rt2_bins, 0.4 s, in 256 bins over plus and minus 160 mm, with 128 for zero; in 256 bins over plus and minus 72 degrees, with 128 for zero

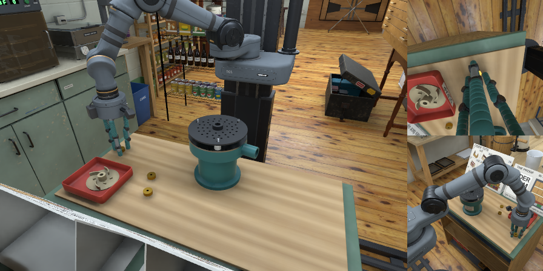R 531 -303 845, 0 0 -100, -85 -52 0, 37. Base. Camera 1078 255 1334, -78 -34 -52, -38 92 -2

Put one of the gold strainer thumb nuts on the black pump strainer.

0 128 128 128 128 128 128 222 128 128 128
